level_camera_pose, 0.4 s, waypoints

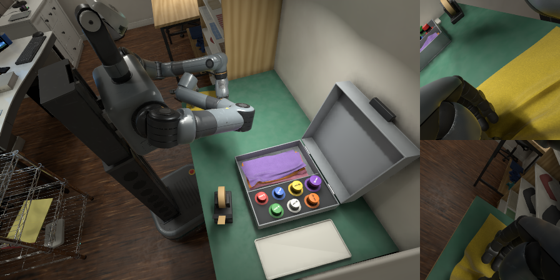R -206 818 861, 1 99 -14, -8 14 99, 18, tips 17 30 123, 25 64 124, 6 64 124, -13 40 67. L -48 817 850, -1 99 14, -8 -14 99, 18, tips 17 -30 123, 25 -65 124, 6 -64 124, -13 -41 66. Base. Camera 1599, -11 80 59, 99 13 0
R449704465501599486492514599018t500500500i500500500m500500500r500500500 L488704463499599514492486599018t500500500i500500500m500500500r500500500 B500500500

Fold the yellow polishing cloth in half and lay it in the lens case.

R449706465501599486492514599019t500499500i500501501m500501500r500500499 L488706463499599514492486599019t500501500r500501500
